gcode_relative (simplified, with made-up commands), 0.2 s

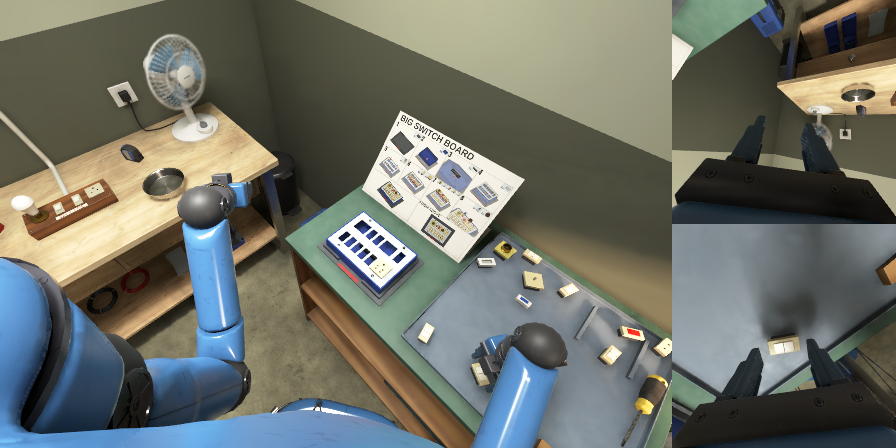R 314 -295 61, 0 0 -100, -93 -37 0, 62. L 542 358 289, 75 23 -62, -30 95 0, 50. Base. Camera 102 16 824, 58 13 -80, 21 -98 0

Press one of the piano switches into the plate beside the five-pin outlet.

T1 G91 G1 X1.2 Y0.1 Z-12.5
